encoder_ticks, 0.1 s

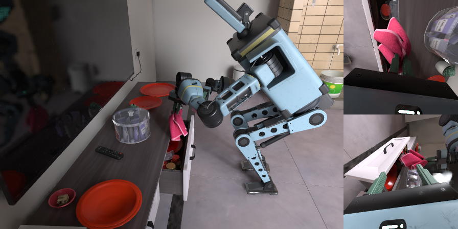R joints 24 20 2 115 87 -72 4, 405 -152 495, 24 91 -33, -7 36 93, 82. L joints 95 29 -62 109 -133 102 139, 556 128 562, 23 2 -97, 94 -26 22, 11. Torso joints 140. Base. Camera 404 1343 1182, 13 -88 -46, -99 -13 -3
2318,2272,2075,3359,3037,1226,2089,82,3124,2376,1346,3289,535,3207,3634,11,140,0,0,2048

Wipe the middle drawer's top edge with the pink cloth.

2364,2288,2025,3358,2988,1211,2059,77,3158,2432,1333,3257,559,3205,3544,5,141,0,0,2048
